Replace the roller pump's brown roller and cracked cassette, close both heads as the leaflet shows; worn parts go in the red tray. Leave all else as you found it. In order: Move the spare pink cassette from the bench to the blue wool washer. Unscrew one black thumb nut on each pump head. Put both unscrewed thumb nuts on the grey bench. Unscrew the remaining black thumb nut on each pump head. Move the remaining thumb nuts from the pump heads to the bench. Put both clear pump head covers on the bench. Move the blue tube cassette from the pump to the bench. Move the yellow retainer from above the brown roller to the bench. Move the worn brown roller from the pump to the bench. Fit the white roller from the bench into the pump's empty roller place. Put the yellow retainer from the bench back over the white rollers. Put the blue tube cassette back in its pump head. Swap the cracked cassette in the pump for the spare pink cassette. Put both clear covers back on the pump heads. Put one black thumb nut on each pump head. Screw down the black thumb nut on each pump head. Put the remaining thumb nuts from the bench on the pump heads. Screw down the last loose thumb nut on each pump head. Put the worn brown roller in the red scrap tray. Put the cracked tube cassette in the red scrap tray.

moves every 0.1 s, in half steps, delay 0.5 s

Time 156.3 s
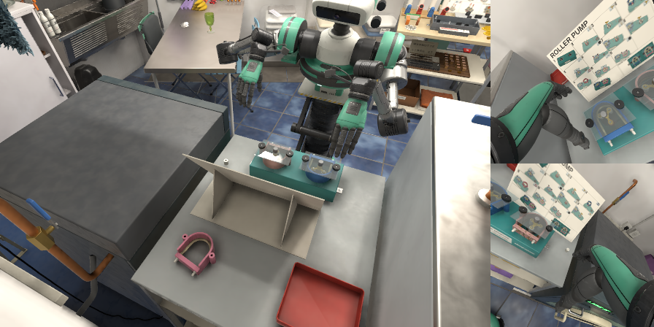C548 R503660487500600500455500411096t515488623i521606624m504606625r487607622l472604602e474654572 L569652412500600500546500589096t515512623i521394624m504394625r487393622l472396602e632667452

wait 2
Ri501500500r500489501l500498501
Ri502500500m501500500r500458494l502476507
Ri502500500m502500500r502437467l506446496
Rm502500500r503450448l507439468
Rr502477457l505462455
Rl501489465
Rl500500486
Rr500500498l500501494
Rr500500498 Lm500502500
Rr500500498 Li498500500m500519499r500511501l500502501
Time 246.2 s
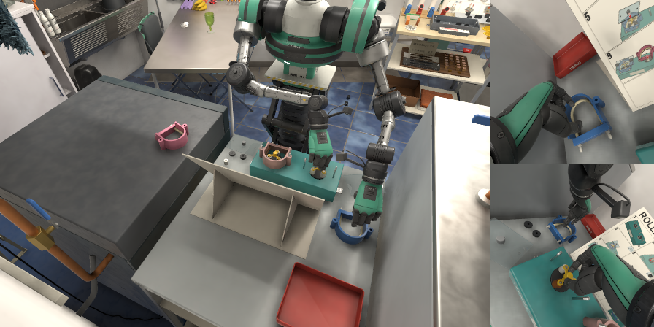C548 R562686416500600500509500400003t515534625i516560626m507544569r490540562l479540556e492642492 L580694367500600500532500595019t515478625i515432626m506456575r490460566l479461560e629657464

R488454504500502500500e472454481 L487468544500526500500t500499500i500498500m500500501
R473440509500504500500 L484466553500532500500r500500501
R443452517502506501500 L481468559502534501500i500499500
R414472522503508499500 L481466559502536501500
R396490525501510498500 L481468559502536501500
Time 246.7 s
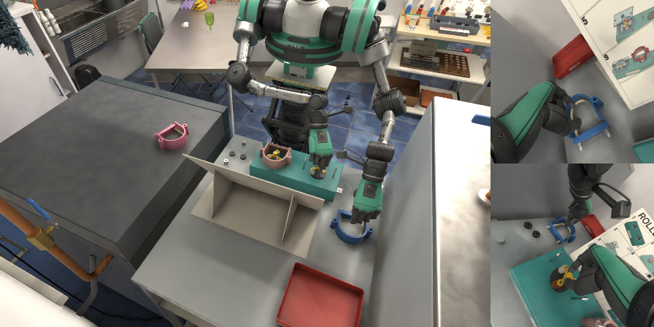C548 R562684416500600500509500400003t515534625i516560626m507544567r490541560l479540553e491641492 L579693369500600500536500593011t515473624i515436625m506456573r490460565l479461559e630657464

R390498527500510500500 L481468559500536500500
R390500527502510501500 L480468560500536500500
R392500528502512501500e424496552 L481468559503534499500
R394500529502512501500e426492556 L484470558503534499500
R393500526500510500500e432492562 L483474560502536501500
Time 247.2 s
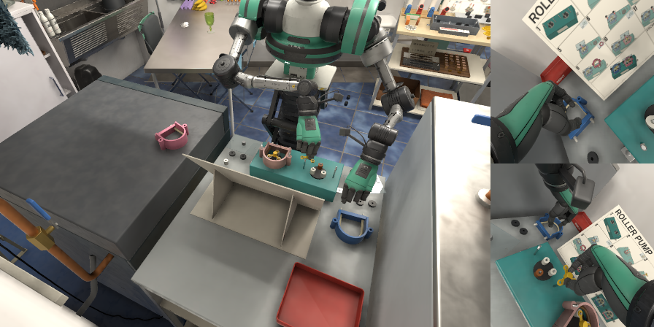C548 R548674420500600500504500400003t515534625i516560626m507544567r490541559l479540553e479635492 L575684383500600499561501579013t515473624i515434625m506456575r490460566l479461560e638655468

R395506527501510498500e439496566 L483482560502536501500
R396514525501510498500e446494566 L481488559500536500500
R407540523502510501500 L481496559500536500500
R420564519502508501500 L484504558503534499500
R437584515500508500500 L484522553503534499500
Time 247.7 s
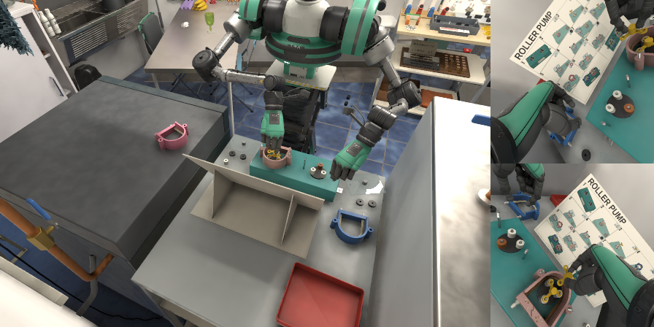C548 R520674427500600500494500400003t515534625i516560626m507544567r490541559l479540553e458635506 L571676399500600499583500556013t515473624i515434625m506456575r490460566l479461560e644653470

R447592510500506500500 L483538551502532501500
R461594507500504500500 L487538541502524501500
R474588505e503520518 L492528528500516500500
R486568503e506516509 L496514514500508500500
R495546501499502502500e507512504
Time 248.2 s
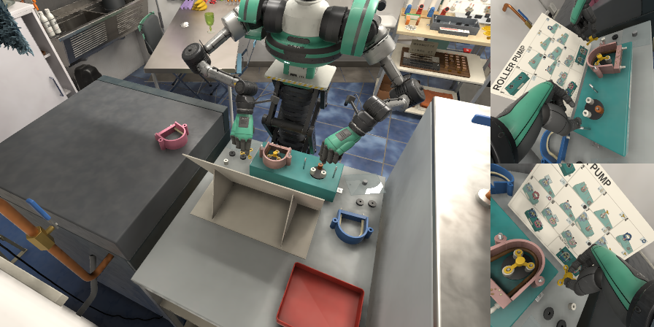C548 R495684433500600500486500401003t515534625i516560626m507544567r490541559l479540553e445636523 L566675414500600499596500527013t515473624i515434625m506456575r490460566l479461560e647651473

R500522500 L500500500
R500508500
hold
hold
Rt500503499i500496499
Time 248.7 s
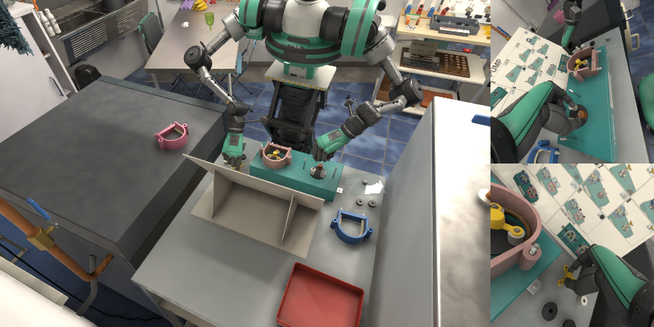C548 R487705435500600501484501401003t515534625i516560626m507544567r490541559l479540553e445641529 L563682422500600499599500511013t515473624i515434625m506456575r490460566l479461560e648653476

Rt500501500i500499500
Rt500499500i500501500
Rt500499500i500502500
Rt500498500i500503500
Rt500497500i500503500
Rt500494500i499506500m500500502r500500502l500500502
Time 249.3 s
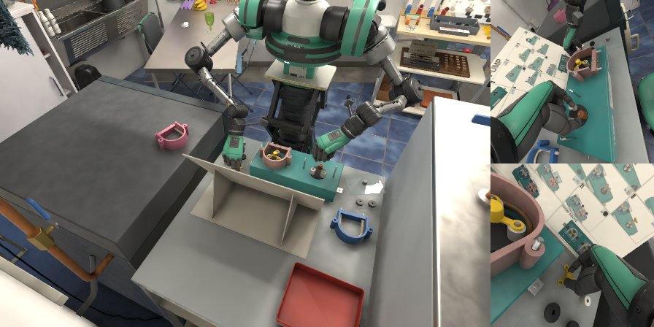C548 R487707435499600500483500401003t515533625i516560626m507544567r490541559l479540553e446642529 L563682422500600500599500511013t515473624i515434625m506456575r490460566l479461560e648653476

Rt500496499i499504499r500499504l500500503
Rr500499505l500500503
Rm499500502r500499503l500500503
R499490502500502500500r500500502 L500508500
R495468504500508500500m500500502r500500502 L500528500
R490460508498518499500m500500502l500500501 L500540500
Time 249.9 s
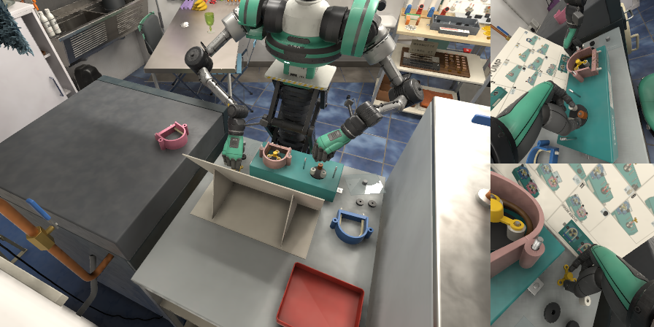C548 R487707435499600500483500401011t515528625i515566626m507544568r490541561l478540554e446642529 L563682422500600500599500511013t515473624i515434625m506456575r490460566l479461560e648653476

R483472513500528500500m500500502 L500538500
R481488516500534500500m500500502 L500526500
R479494515500538500500m500500502 L502514501
R478498517500538500500m500500502l501499501
R479496515500536500500
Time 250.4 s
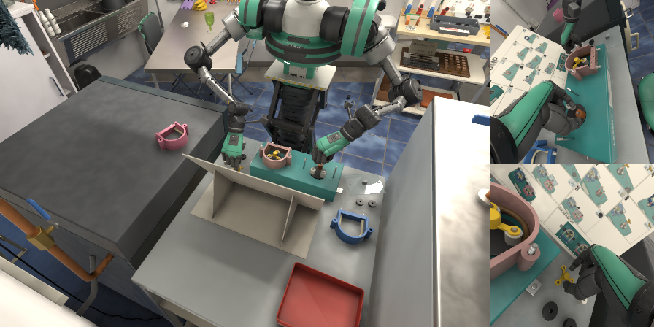C548 R486703435499600500479500402013t515527624i515567625m506543571r490540566l478540558e445642530 L563686422500600500599500511013t515473624i515434625m506456575r490460566l479461560e648653477

R479496515500536500500
R479496515502538501500
R479496515502538501500e504504493
R479496515500536500500
R480498514500530500500
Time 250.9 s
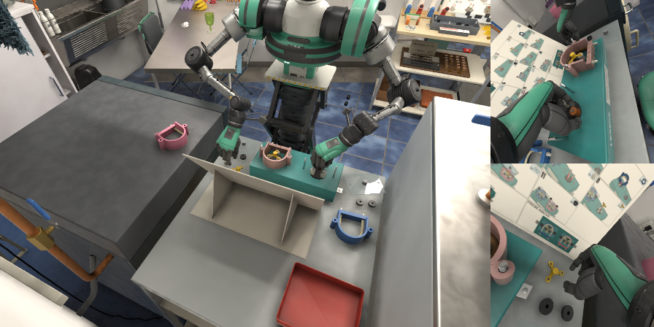C548 R481700439500600500449500414013t515527624i515567625m506543573r490540566l479539559e446643532 L563691422500600500599500511013t515473624i515434625m506456575r490460566l479461560e648655478

R487498511502522501500
R492498505502514501500
hold
hold
Lt500498500i500501500
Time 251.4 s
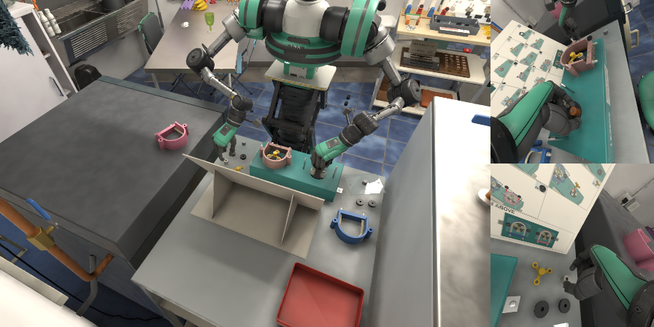C548 R475700443500600500424500436013t515527624i515567625m506543574r490540566l479539560e447645531 L564691422500600500599500511013t515473624i515434625m506456575r490460566l479461560e648655478

Lt500495500i500504500
Lt500495500i500504500
Lt500495500i500504500
Lt500496500i500505500
Lt500496500i500505500
Lt500498499i500502499m500500499l500500499
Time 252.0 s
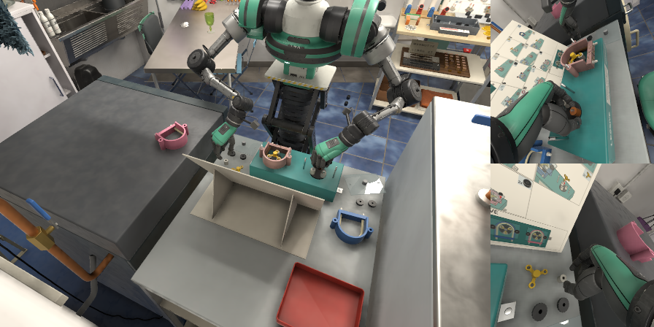C548 R474699444500600500418500442013t515527624i515567625m506543574r490540566l479539560e448646530 L564691422500600500599500511013t515473624i515434625m506456575r490460566l479461560e648655478

Lt500495498i501505498m500500497r500500498l500500498
R499502502 L500498500r500500497l501500497
R500518500 L500490500t500493499i501506499m500500497r500500497
R503536499 L500476500m500500497r500500497l501500497
R503540499 L500458500m500500497r500500497
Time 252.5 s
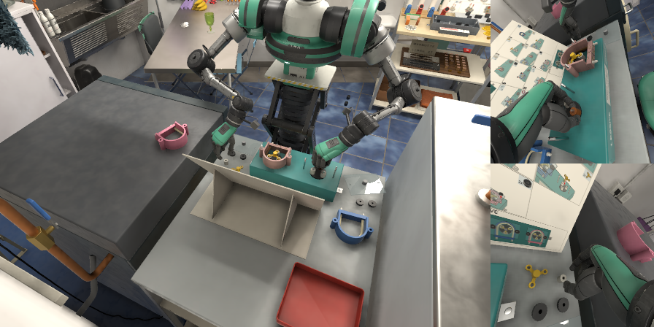C548 R474699444500600500418500442013t515527624i515567625m506543574r490540566l479539560e448646530 L563691422500600500599500511005t515467625i515438626m506456575r490460566l479461560e648655478

R503532499 L501442498500498500500m500500497
R501518498 L508442491500488500500m500500497r500499498l500499499
L519450481500478500500
L526464473500470500500
L528476470500466500500
R499500502 L529486468500464500500
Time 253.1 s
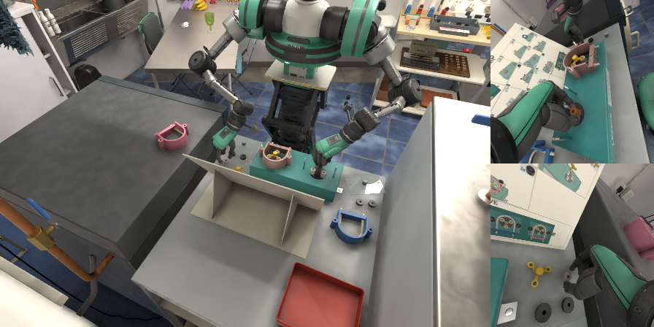C548 R474705444500600501418500442013t515527624i515567625m506543574r490540566l479539560e449648531 L563686422500600500599500511004t515467625i516439626m506456570r490460562l479461556e648654477

L529492468500464500500
L527496467500464500500
L527500467500464500500
L528510470500464500500e495510511
L528520470500466500500e493514515
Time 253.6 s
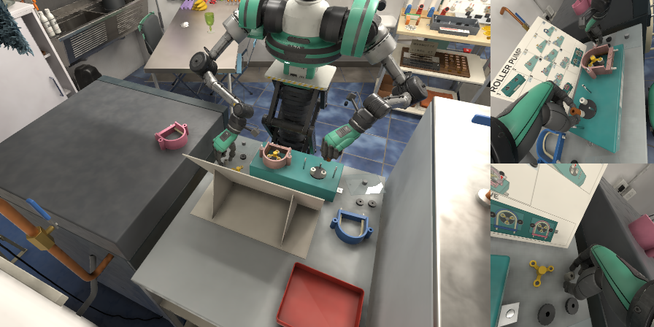C548 R474708444500600501419500442013t515527624i515567625m506543574r490540566l479539560e450648531 L568674417500600499595501531004t515466625i516439626m506456567r490459560l479460555e651651476

L529544468500466500500
L529568468498464499500
L529586468498464499500
L527594467500466500500
L525592471500468500500
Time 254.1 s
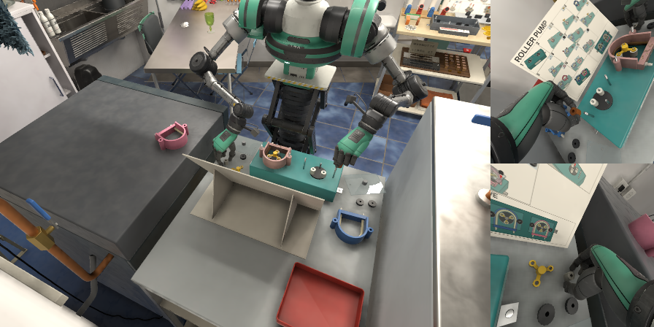C548 R474708444500600501418500442013t515527624i515567625m506543574r490540566l479539560e450648531 L575674409499600500582501558004t515466625i516439626m506456567r490459560l479460555e652651479

L521582477498474499500
L513564487498484499500
L504544493
L500522500498498499500
hold
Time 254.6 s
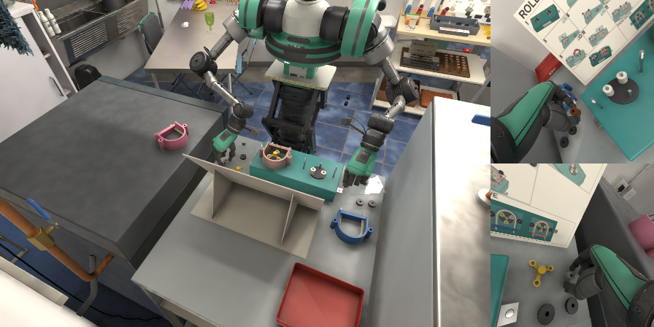C548 R474708444500600501418500442013t515527624i515567625m506543574r490540566l479539560e450648531 L583692399499600500557500582004t515466625i516439626m506456567r490459560l479460555e648657485

hold
hold
Rt500503500i500496500 Lt501497499i501504499
Lt500499500i500501500
Rt500503500i500495500 Lt500501500i500499500
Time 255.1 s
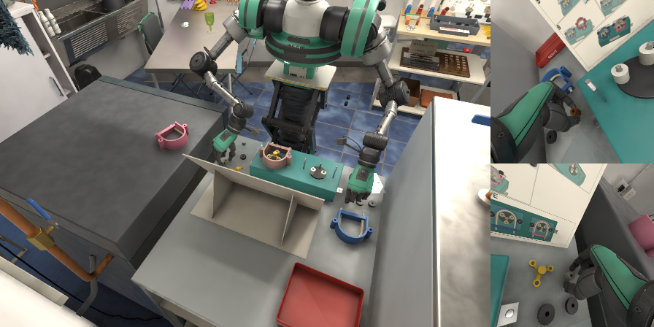C548 R474708444500600501418500442013t515527624i515567625m506543574r490540566l479539560e450648531 L586707396500600500545500589004t515466625i516439626m506456567r490459560l479460555e644661488

Rt500503500i500495500 Lt500501500i500498500
Ri501495500 Lt500502500i500498500
Rt500503500i501495500 Lt500503500i499497500
Rt500501500i500498499 Lt500506500i499495500m500500502r500500502l500500502
Rt500504499i500495498m500500498r500501498l500500498 Li499497499m500501504r500501503
Rm500500497r500500497 Lt500503499m500501505l500500503
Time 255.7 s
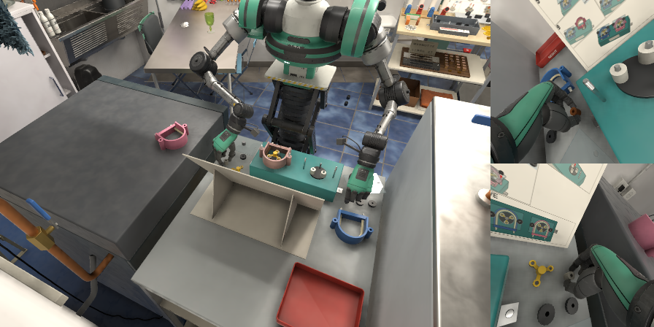C548 R474708444500600501418500442008t515530624i515564625m506543574r490540566l479539560e450648531 L586707396500600500545500589006t515468625i516438626m506456567r490459560l479460555e644661488

Rt501506499i501495499m500500497r500500497l501500497 Lr500500502
Rm500500497r500500497 Lm500500502r500500502l500500502
Rm500500497r500500497l500500498 Lm500500502r500500502
R500494500m500500497l500501498 L499488495t500499500r500500502
R500484500 L496462484500498500500l500501501
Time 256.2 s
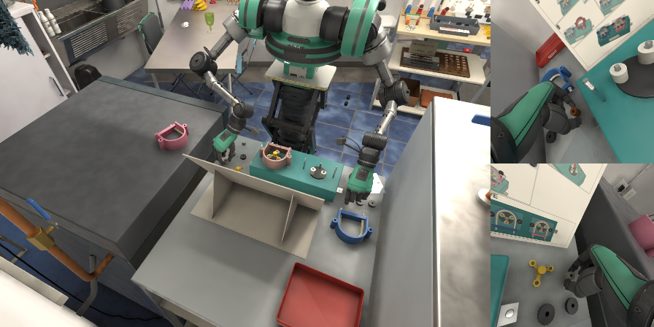C548 R474708444500600501418500442006t515531624i516560625m506543574r490540566l479539559e450648531 L586707396500600500545500589013t515473625i515433626m506456569r491460562l479460556e644662488

R508468498500496500500m500500498r500501498l500501499 L492444460500494500500
R526452495500488500500e493484489 L487448429500490500500
R545438488500478500500 L483460405500486500500
R561432484500470500500 L481464400500486500500
R570428482500464500500 L482468414500488500500
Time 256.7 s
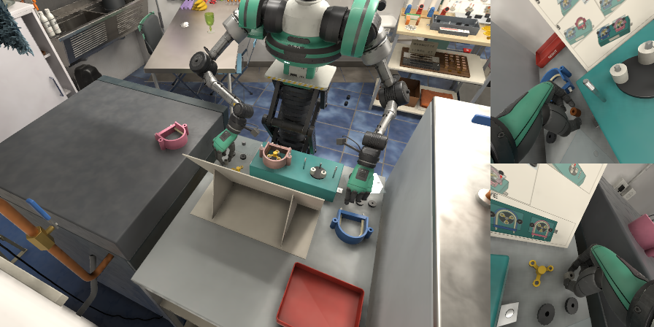C548 R474707444500600501418500442005t516532624i516560626m507544569r490540561l479539555e450648531 L586706396500600500545500589014t515474624i515433625m506457573r491460565l478460559e644661488

R573428484500464500500 L487476436500490500500
R573426484500464500500 L491484462
R573428484500464500500e510476457 L496492484497496501500
R573438484500462500500
R574462482501462498500
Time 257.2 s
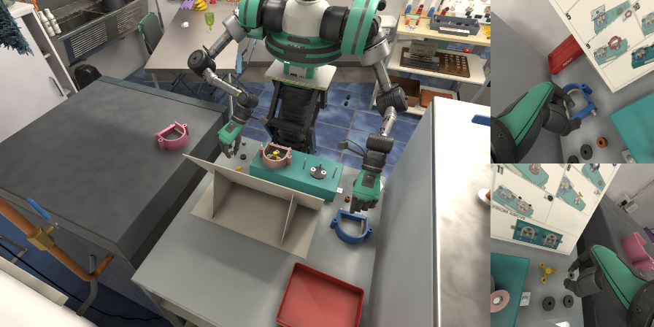C548 R483694442500600500428500431005t516532624i516560626m507544567r490541560l479540554e449645527 L582694377500600500537500593013t515473624i515433625m506457574r491460566l478461559e635659471

R572484481503464499500
R571496483500464500500 L500500500
R571498483500464500500
R571498483500464500500
R572500481500464500500e524492468
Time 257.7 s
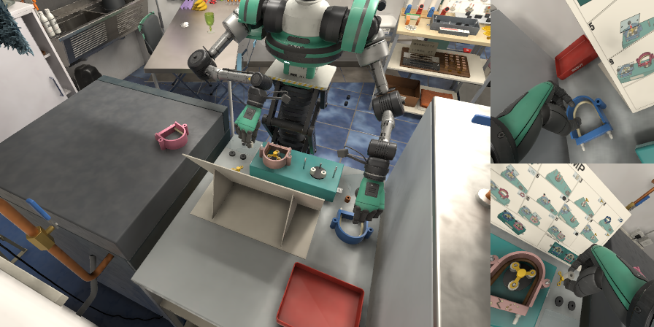C548 R502676437499600500454499411005t516532624i516560626m507544567r490541560l479540554e452640517 L580691368500600500532500595013t515473624i515433625m506457574r491460566l478461559e628657464

R572500481499462497500
R572500481499464497500
R571500483500464500500
R571498483500464500500
R571498483499464497500
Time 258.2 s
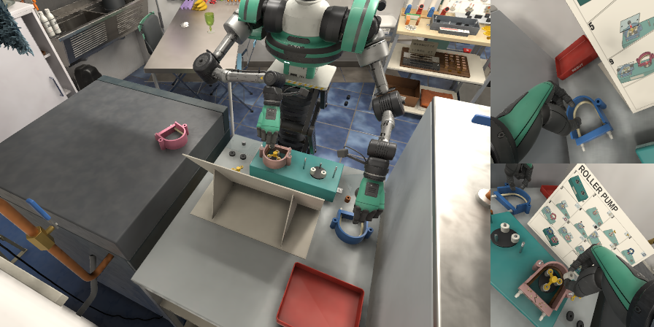C548 R521674432499600501486500401005t516532624i516560626m507544567r490541560l479540554e459640508 L580691368500600499532501595013t515473624i515433625m506457574r491460566l478461559e629657464

R571502483499464497500
R570504482500464500500e539488470
R570510482500464500500e543488472
R568524481498466499500e544496478
R556534485498472499500
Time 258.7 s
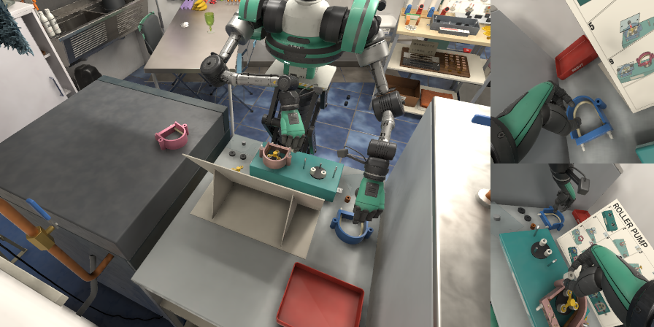C548 R541674427499600501520501402005t516532624i516560626m507544567r490541560l479540554e467638500 L580691368500600499532501595013t515473624i515433625m506457574r491460566l478461559e629657464

R534538490499482497500
R516530496499492497500
hold
R499504502500500500500
R497500501500500500500
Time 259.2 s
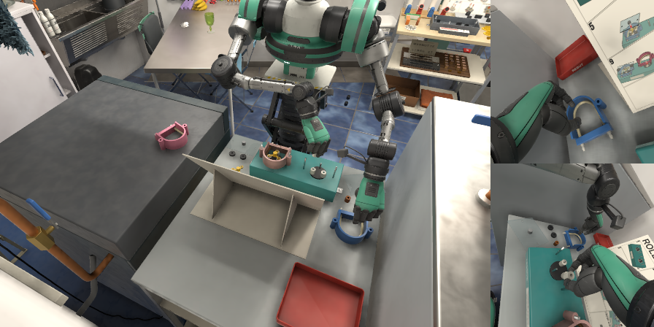C548 R559676422499600500550501414005t516532624i516560626m507544567r490541560l479540554e479636493 L580691367500600499532501595013t515473624i515433625m506457574r491460566l478461559e629657464

R500500500
Lt500502500i500498500m500499501
Lt500514502i500483500m499496511r499500504l501500501
Lt498536499i500463495m498478532r498493526l501501512
Lt499551489i501452488m497439539r496461547l497483539
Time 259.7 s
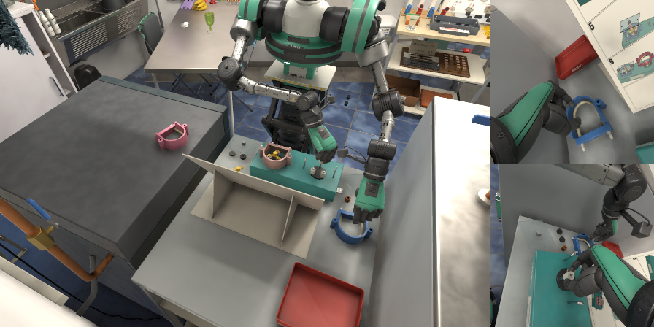C548 R564683421500600500557500418005t516532624i516560626m507544567r490541560l479540554e483638492 L580691368500600499532501595013t515473624i515433625m506457574r491460566l478461559e629657464

Lt499547482i504460486m499426524r498420536l492441541
Lt499530483i504474486m500435500r499418511l489419514
Lt501513490i505487491m501468491l492435487
Lm500487495r500481491l498469479
Lt502502498r500495496
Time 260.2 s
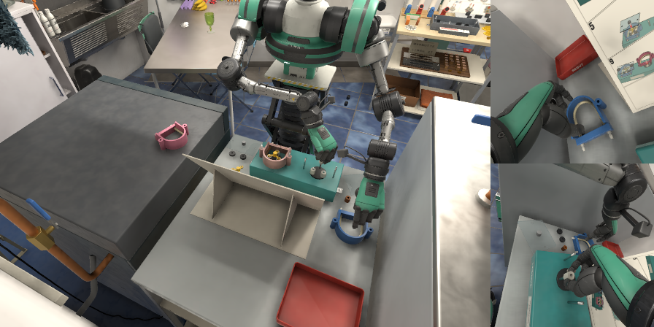C548 R564683421500600500558500418005t516532624i516560626m507544567r490541560l479540554e483638492 L580691368500600499532501595055t514497625i515406624m505446598r489458583l479462567e629657464

Lm500499500l501494493
R500502500 Lt500500499l500496495
R500504500
R500508500
R500510500 Ll500499499
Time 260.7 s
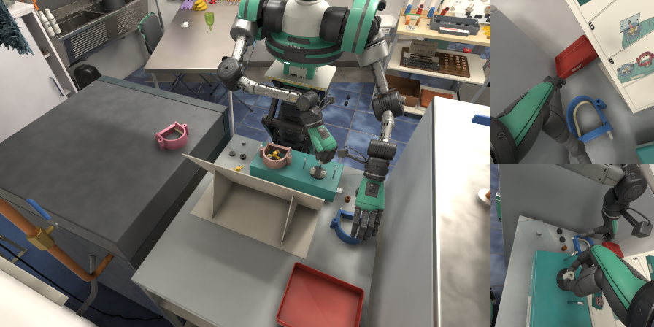C548 R564683421500600500558500418005t516532624i516560626m507544567r490541560l479540554e483638492 L580691368500600499532501595096t515536607i521371607m504370608r487371605l469380589e629657464

R499510502
R499510502
R500510500
R500510500
R500510500
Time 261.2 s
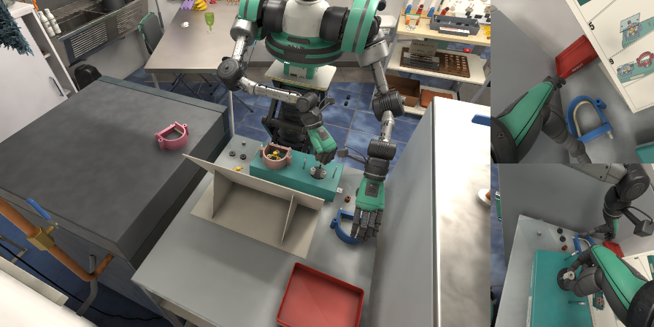C548 R564684421500600500557500418005t516532624i516560626m507544567r490541560l479540554e483638492 L580691368500600499532501595096t515536606i521370607m504370609r487369604l469375584e629657464

R500512500
R500512500
R500510500
R500510500
R500510500
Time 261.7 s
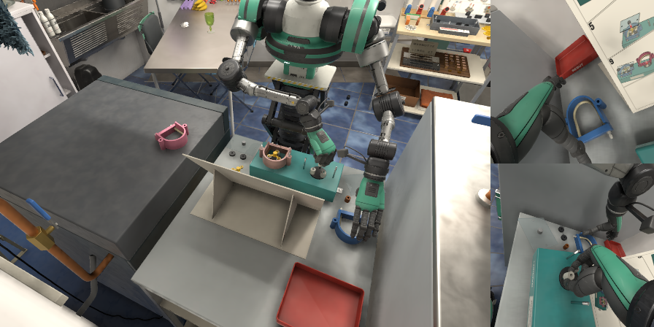C548 R564687421500600500558500418005t516532624i516560626m507544567r490541560l479540554e483639493 L580691368500600499532501595096t515536606i521370607m504370609r487369604l469375583e629657464

R500510500
R500508500
hold
hold
hold
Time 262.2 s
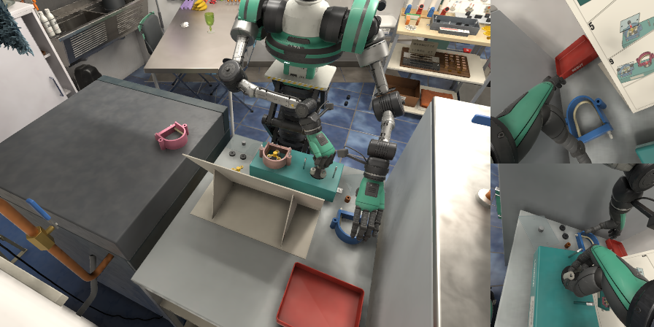C548 R564690421500600500558500418005t516532624i516560625m507544567r490541560l479540554e484640493 L580691368500600499532501595096t515536606i521370607m504370609r487369604l469375583e629657464

R500500500
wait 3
Rt499506498l500500499
Rt499503499i500498499 Lt500495506i500505505m500506505r500505505l502505506
Rt501500500i500499500l500500501 Lt500489510i500511510m500512510r500511510l503510510
Rt500499500i500501500l500500501 Lt500489509i500511510m500512510r500511509l502510511
Rt500498500i500502500 Lt500491506i500506504m500506504r500505504l501503503
Rt500498500i500503500 Li500502501m500501500r500505503l500503503
Rt500497500i500503500 Lt500503497i500503501m500501500
Rt500497500i500505500m500500502r500500502l500500502 Lt500506496i500502502m500502502r500502501l500501501
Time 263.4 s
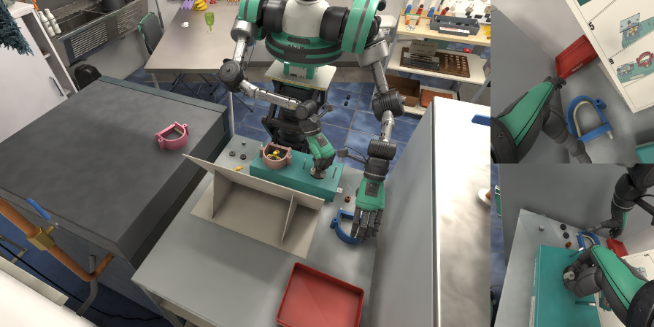C548 R564691421500600500558500418005t515531624i516560625m507544567r490541559l478540554e484641494 L580691368500600499532501595096t515534609i521373609m504373611r487372607l470377586e629657464

Ri499504500m500499504r500500503l501499503 Lt500501500i500503502r500501501l500501501
Rm500498504r500500504 Lt500497502
Rm500499503l501499503 Lt500496503
Rm500500502r500500502l500500502 Lt500497502i500501501m500501500
Rr500500502 Lt500496501i500503501m500502500
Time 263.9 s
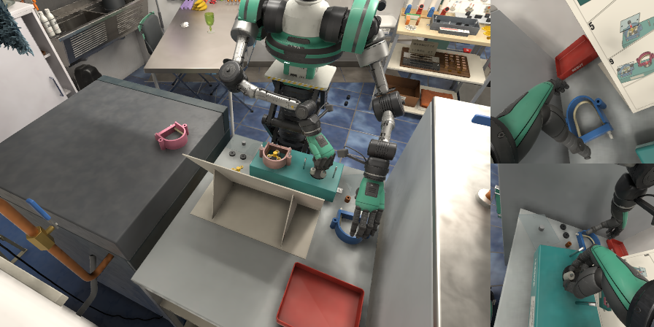C548 R564691421500600500558500418010t516528624i516563626m507544567r490541559l478540555e484641494 L580691368500600499532501595096t515525615i521383617m504382618r487383615l472386595e629657464

R500482500m500501502l500500501 L500512500t500499500i499500500m500501500
R499456502 L500536500i500499500
R482436506500506500500r500499501 L498554499i500498499m500499500
R453432509500514500500m499501501 L499560497
R423446514500522500500t499500500 L499556497
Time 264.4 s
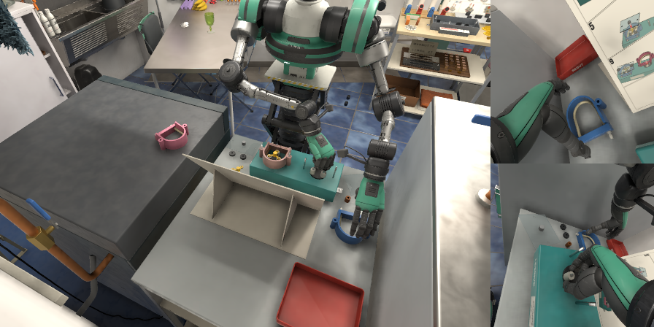C548 R564691421500600500558500418013t516527624i515567626m507542572r490541564l479539559e484641494 L580691368500600499532501595096t515523617i521385619m504384620r488384616l472387596e629657464

R405466517500528500500 L500548500
R399484520502530501500 L499532502
R397494519502530501500e432498543 L500514500
R395498518500530500500
R395500518500530500500
